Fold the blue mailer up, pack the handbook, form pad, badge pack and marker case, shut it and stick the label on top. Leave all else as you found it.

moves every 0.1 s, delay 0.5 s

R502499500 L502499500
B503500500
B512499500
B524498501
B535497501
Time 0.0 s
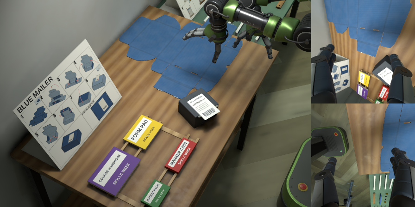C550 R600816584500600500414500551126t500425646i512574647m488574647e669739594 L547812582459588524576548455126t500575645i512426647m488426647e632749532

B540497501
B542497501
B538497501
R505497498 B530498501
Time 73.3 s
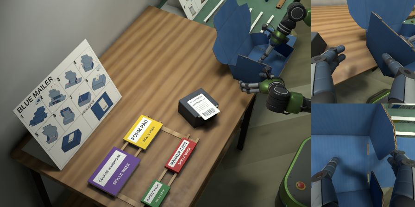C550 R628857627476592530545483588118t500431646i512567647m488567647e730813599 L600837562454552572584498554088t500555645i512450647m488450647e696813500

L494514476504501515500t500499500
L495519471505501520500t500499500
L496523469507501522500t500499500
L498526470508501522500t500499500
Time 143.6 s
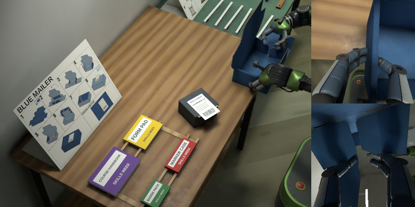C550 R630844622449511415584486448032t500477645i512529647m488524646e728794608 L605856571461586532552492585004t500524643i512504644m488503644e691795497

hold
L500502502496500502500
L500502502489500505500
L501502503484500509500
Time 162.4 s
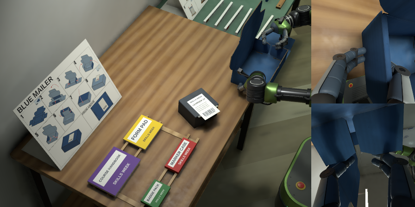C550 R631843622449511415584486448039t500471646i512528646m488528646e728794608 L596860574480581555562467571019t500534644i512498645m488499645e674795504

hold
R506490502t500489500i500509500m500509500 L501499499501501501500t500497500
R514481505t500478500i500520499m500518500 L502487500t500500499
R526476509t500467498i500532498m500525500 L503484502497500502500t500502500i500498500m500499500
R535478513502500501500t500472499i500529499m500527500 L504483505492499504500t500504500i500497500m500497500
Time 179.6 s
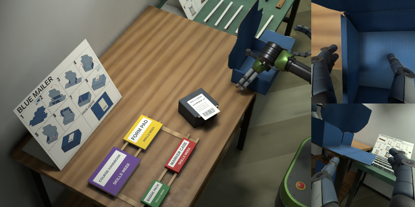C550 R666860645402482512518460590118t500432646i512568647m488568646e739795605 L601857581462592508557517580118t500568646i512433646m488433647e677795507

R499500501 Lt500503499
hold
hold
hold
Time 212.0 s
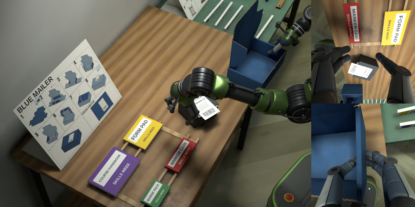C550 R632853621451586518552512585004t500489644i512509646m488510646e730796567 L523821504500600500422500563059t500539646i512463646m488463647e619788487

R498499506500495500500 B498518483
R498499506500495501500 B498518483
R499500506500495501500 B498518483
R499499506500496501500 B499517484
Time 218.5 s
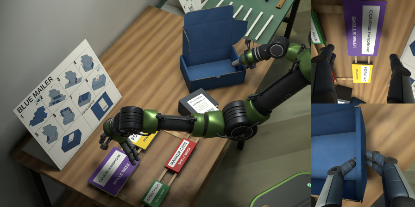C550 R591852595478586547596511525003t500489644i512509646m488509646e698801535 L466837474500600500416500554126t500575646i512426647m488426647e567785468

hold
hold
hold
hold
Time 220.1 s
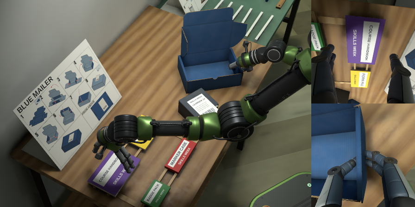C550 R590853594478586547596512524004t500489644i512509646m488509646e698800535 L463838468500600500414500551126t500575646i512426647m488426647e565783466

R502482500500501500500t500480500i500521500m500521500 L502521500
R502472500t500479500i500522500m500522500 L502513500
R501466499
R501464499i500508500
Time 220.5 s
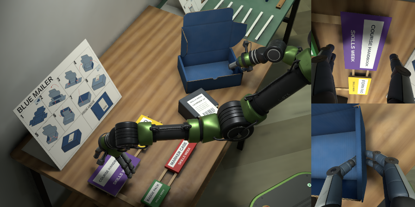C550 R590853594478586547596512524009t500485645i512512646m488512646e698800535 L463849469500600500413500550126t500575646i512426647m488426647e564783466

R501466499
R501476500
R501486500
hold
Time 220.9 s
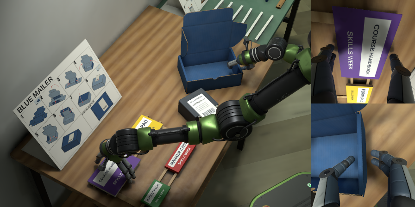C550 R590848594478586547597512523050t500465645i512532646m488533647e698801535 L463857469500600500413500550126t500575646i512426647m488426647e563782466

hold
hold
hold
hold
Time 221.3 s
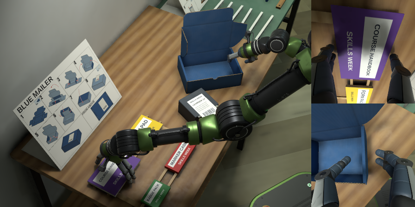C550 R590839594478586547597512523059t500461645i512537646m488537646e697800535 L463857469500600500413500550126t500575646i512426647m488426647e563782466

Lt500495500i500505500m500505500
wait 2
Lt500497499i500503499m500503499
Lt500497499i500504499m500504499
Lt500499500i500504500
Lt500502500i500502500m500499500
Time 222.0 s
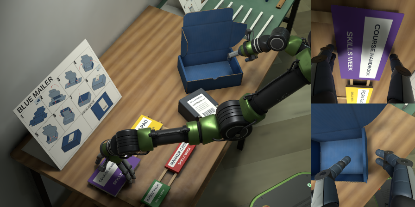C550 R590838594479586547597512523059t500461645i512537646m488537646e697800535 L463857469500600500413500550126t500572646i512429647m488429647e563782466

Lt500494502i500504502m500503502
R502499500 Lt500487502i500508502m500508502
Lt500483503i500512503m500512503
hold
Li500513502m500512502
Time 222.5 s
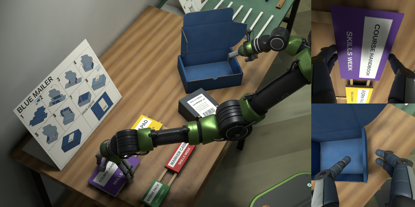C550 R590838594479586547597512523059t500461645i512537646m488537646e697800535 L463857469500600500413500550119t500570645i512434646m488433646e563782466

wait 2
R508497499505493496500 L501493500
R516495499511487492500 L501486500
R524492499516480489500 L501476500
R528490500519476487500 L505469500500502500500
R529488502519473487500 L520466503500506500500
R528487504519472488500 L537468507500512500500
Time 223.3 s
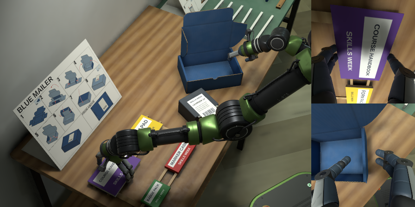C550 R590838594479586547597512523059t500461645i512537646m488537646e698800535 L463857469500600500413500550115t500566646i512434647m488434647e563782466

R526485506518471490500 L554474511500518500500
R523483508518470492500 L565480513500522499500
R519480512518469494500 L571484514500524499500
R515479514517468495500 L574485514500524499500
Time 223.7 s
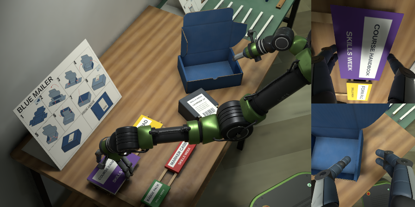C550 R596836594478581555592498540059t500461645i512537646m488537646e702802533 L463852469499600500414499550115t500566646i512434647m488434647e565783466

R509477517517467497500 L574486515500524499500
R505478518516467499500 L574486515500525499500
R501478519516467501500 L574487516500525499500
R498479519516467502500 L573487519500524499500
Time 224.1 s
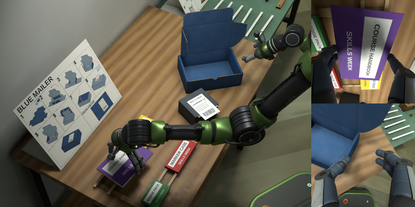C550 R604832596469572562575478563059t500461645i512537646m488537646e708803531 L476844471499600500422499563115t500566646i512434647m488434647e577792467

R496480519516467504500 L568489528500521499500
R495481519516467506500 L561490539500517499500
R495481519516468508500 L551493552501513499500
R494481519516468509500 L543495560501509499500
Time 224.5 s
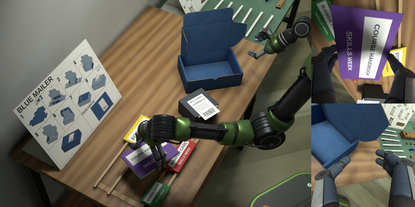C550 R607825601451563561548462579059t500461645i512537646m488537646e711803531 L498840476499600500441500581115t500566646i512434647m488434647e594799469

R494481519516469511500 L537497565501506499500
R494482519516469512500 L534497567501504499500
R494482519516470513500 L533498568501504500500
R494483519516470514500 L534498568501504500500
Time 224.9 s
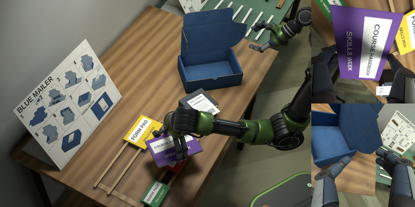C550 R605819606430552549521449583059t500461645i512537646m488538646e708802535 L520836483499600499461500592115t500566646i512434647m488434647e610803470

R494483519515471516500 L533498568501504500500
R494484518515473516500 L534497568501504500500
R495485515513476515500 L533497568
R496488512511481513500 L533497568501503500500
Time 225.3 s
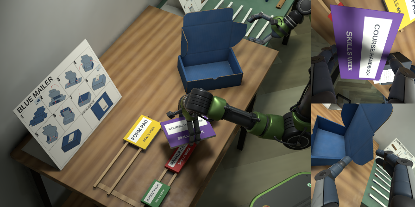C550 R602813612412536530499436577059t500461645i512537646m488538646e704801543 L532835502500600499469501595115t500566646i512434647m488434647e619803472

R498491507508487509500 L533497567501504500500
L533498567501504500500
L533497567501504500500
L532497568501504500500
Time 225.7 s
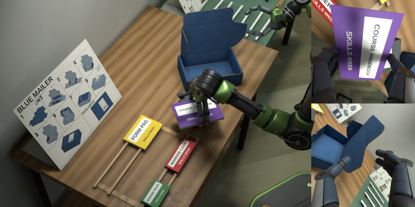C550 R600808617402519505488423563059t500461645i512537646m488538646e700797554 L542835523500600499473501596115t500566646i512434647m488434647e622803471

L529497569
L523498571501503500500
L513498572
L503499571
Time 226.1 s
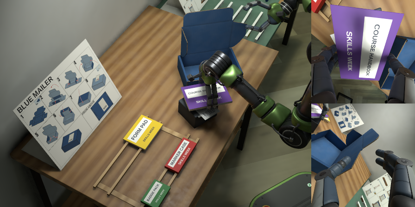C550 R599805620401508489487416553059t500461645i512537646m488538646e697793562 L552834544500600499476501597115t500566646i512434647m488434647e620803473

L496504564
L493512554
L494524538
R501499499 L495533524
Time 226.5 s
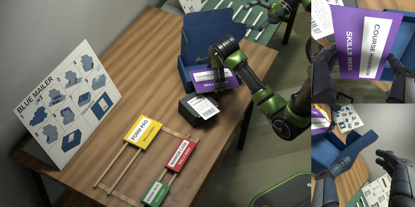C550 R599804620401508488487415552059t500461645i512537646m488538646e697793562 L561834565500600499480501598115t500566646i512434647m488434647e615803481

L498540511
L499541504
L500537500
L500531499
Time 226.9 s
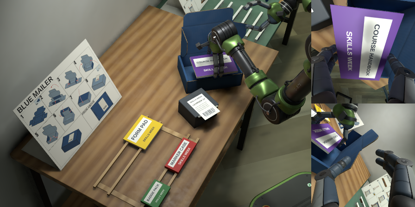C550 R599804620401508489487416552059t500461645i512537646m488538646e697793562 L562836586500600499481501598115t500566646i512434647m488434647e608799496

L500525498
L500521498
L501517498
L501513499
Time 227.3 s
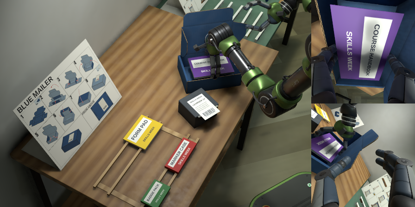C550 R599804620401508488487416552059t500461645i512537646m488538646e697793562 L561847592500600500481500598115t500566646i512434647m488434647e607798499

L501508499
hold
hold
hold
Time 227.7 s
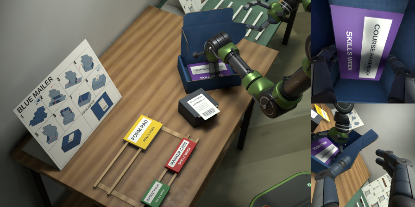C550 R599804620401508488487416552059t500461645i512537646m488538646e697793562 L561857592500600500481500598115t500566646i512434647m488434647e607798499

hold
hold
hold
R500499498 L500499499
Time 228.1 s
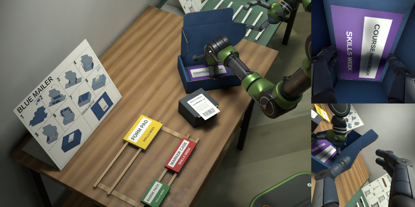C550 R599804620401508488487416552059t500461645i512537646m488538646e697793562 L561860592500600500481500598115t500566646i512434647m488434647e607798499

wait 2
R500500499 Lt500493501i500506501m500506501
Lt500501500i500500501m500500501
Lt500501500i500498500m500498500
Lt500502500i500497500m500497500
Lt500502501i500497500m500497500
L500499499
Lt500502500m500498500
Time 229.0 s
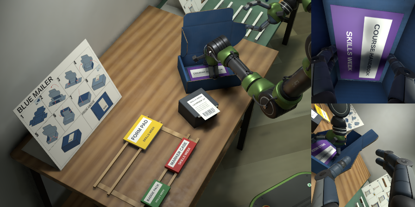C550 R599804620401508488487416552059t500461645i512537646m488538646e697793562 L561860592500600500481500598115t500567646i512434647m488434647e607798499

Li500498500
L500495499t500503499i500498499
L500487499m500498499
L500474499i500498499
L500461499t500504499
L500449499i500497499
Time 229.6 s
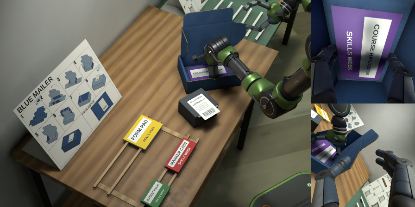C550 R599805620401508488487416552059t500461645i512537646m488538646e696793562 L561860592500600500481500598121t500569646i512431647m488431647e607798499

L499439497m500497499
L497440486i500497499
L494449469t500504498
L490466450t500501499i500499500m500501500
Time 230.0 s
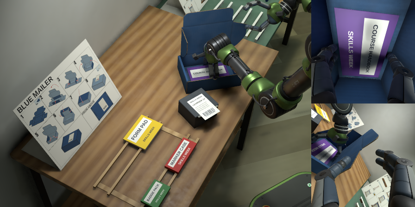C550 R598805620401508488487416552059t500461645i512537646m488538646e696793562 L560856592500600500481500598121t500569646i512431647m488431647e607798499

L486481438t500499500i500501500m500501500
L482493432499499499500
L477499432499497499500
L471502434499495500500
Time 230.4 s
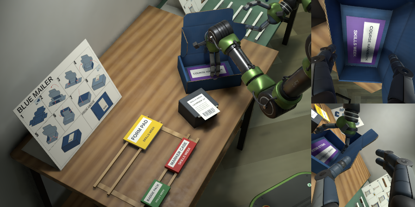C550 R599805620401508488487416552059t500461645i512537646m488538646e696793562 L560838590499600500481499598126t500572646i512429646m488429647e606798499

L466503436499494500500
L464503437500493500500
L463503437500493500500
L462504437499493500500
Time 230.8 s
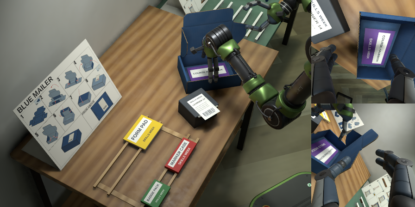C550 R599805620401508488487415552059t500461645i512537646m488538646e696793562 L555832572500600500480500598126t500572645i512430646m488430647e609800490

L462504437499493501500
L461504438499492501500
L461504439499491501500
L458504444500488500500
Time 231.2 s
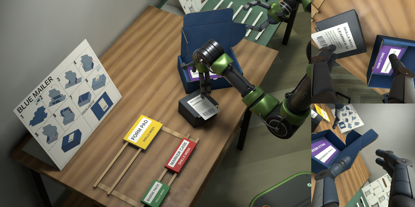C550 R599805620401508488487416552059t500461645i512537646m488538646e696793562 L543833550501600501473500596125t500572645i512430646m488430647e611802480

L454503452500484500500
L450503463500480500500
L450503474499477500500
L450503482499475501500
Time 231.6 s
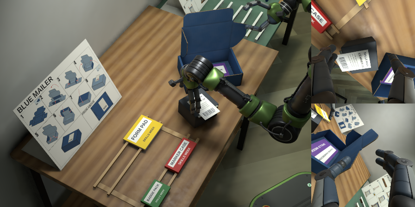C550 R598805620401508488487416552059t500461645i512537646m488538646e696793562 L532834534500600500467500594125t500572645i512430646m488430647e611802478

L452503487499474501500
L453502489499474501500
L453502490500475501500
L455501490500476501500
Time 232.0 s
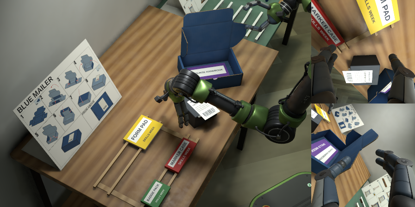C550 R598805620401508488487416552059t500461645i512537646m488538646e696793562 L517836520501600501451500587125t500572645i512430646m488430647e606802477

L459501491500478501500
L469500493500483501500
L481500496
L492499498500495501500
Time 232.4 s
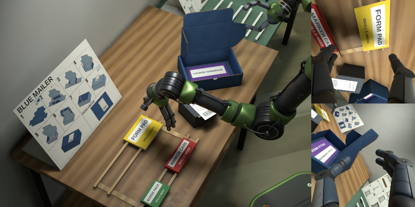C550 R598805620401508488487416552059t500461645i512537646m488538646e696793562 L500837515501600500427501568125t500572645i512430646m488430647e594799479

hold
hold
hold
hold
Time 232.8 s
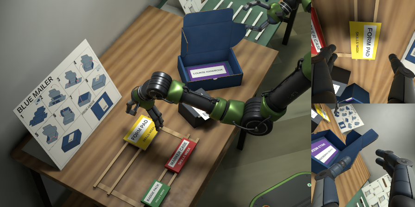C550 R598805620401508488487416552059t500461645i512537646m488538646e696793562 L489838513501600500415501553125t500572645i512430646m488430647e587796481

hold
hold
L502499500
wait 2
L503507500t500499500
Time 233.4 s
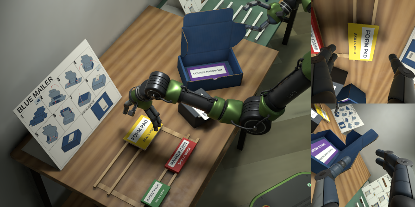C550 R598805620401508488487416552059t500461645i512537646m488538646e696793562 L488838513500600500414500551125t500572645i512430646m488430647e586795481

L504516500
L505525500
L505529500500499500500
L504530500
L503529500
L502527500
L502525500
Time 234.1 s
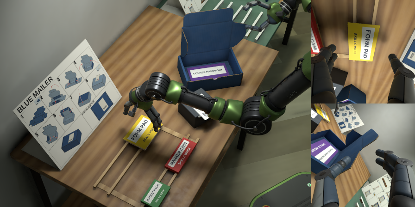C550 R598805620401508488487416552059t500461645i512537646m488538646e696793562 L488841513500600500414500551124t500571645i512430646m488430647e587796481

L502520499
L502515499
L502509499
hold
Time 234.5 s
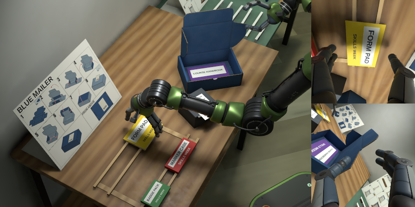C550 R598805620401508488487416552059t500461645i512537646m488538646e696793562 L489849513500600500414500550124t500571645i512430646m488430647e588796481

hold
L501500500
hold
hold
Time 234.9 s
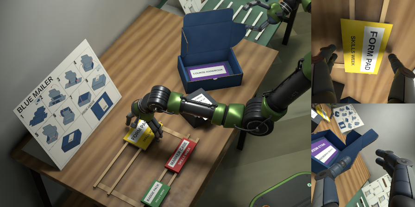C550 R598805620401508488487416552059t500461645i512537646m488538646e696793562 L489856513500600500414500550124t500571645i512430646m488430647e588796481

Lt500495500i500505500m500504500
Lm500505500
Lt500495500i500505500m500505500
Lt500495500i500505500m500505500
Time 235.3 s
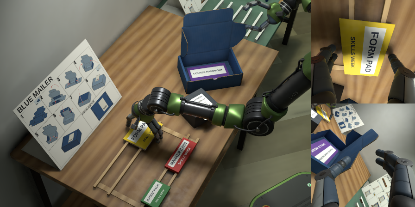C550 R598805620401508488487416552059t500461645i512537646m488538646e696793562 L490858513500600500414500550124t500571645i512430646m488430647e588796481

Lt500495500i500505500m500505500
Lt500495500i500505500m500505500
Lt500495500i500505500m500505500
Lt500495500i500505500m500505500
Lt500495500i500505500m500505500
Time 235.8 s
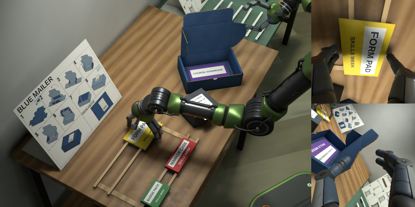C550 R598805620401508488487416552059t500461645i512537646m488538646e696793562 L489858513500600500414500550114t500566645i512435647m488434647e588796481

Lt500501500i500505500m500505500
Lt500499500i500501500m500501500
Lt500493501i500504501m500504501
Lt500486501i500507501m500507501
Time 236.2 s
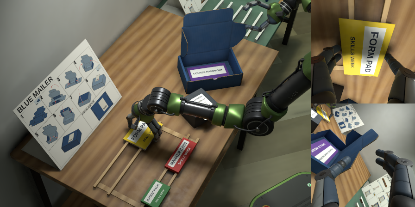C550 R598805620401508488487416552059t500461645i512537646m488538646e696793562 L489858513500600500414500550101t500559646i512441647m488441647e588796481

Lt500483501i500511501m500510501
Lt500485501i500512501m500511501
Li500513501m500512501
hold
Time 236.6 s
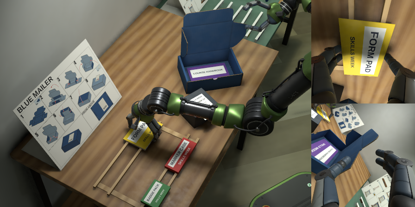C550 R598805620401508488487416552059t500461645i512537646m488538646e696793562 L489858513500600500414500550098t500559645i512444646m488444647e588796481

hold
L501493499
L501486500
L502476500
L505469500500502500500
L514466502500509500500
L524467504500516500500
L533472506500522500500
